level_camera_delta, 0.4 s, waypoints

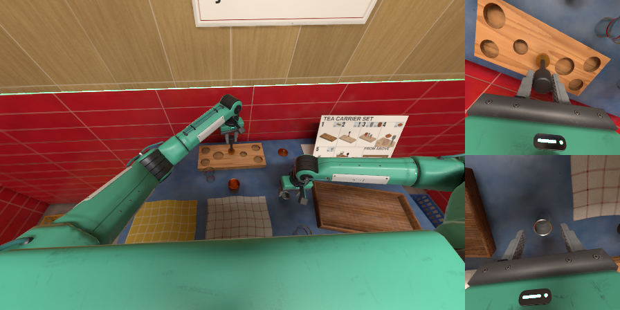R 248 653 281, -1 100 0, -100 -1 -4, 66. L -7 591 545, 0 100 1, -95 1 -31, 33. Base. Camera 750, 0 80 60, 100 0 0

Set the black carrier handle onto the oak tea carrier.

R500500500 L498510501500500500491 B500500500
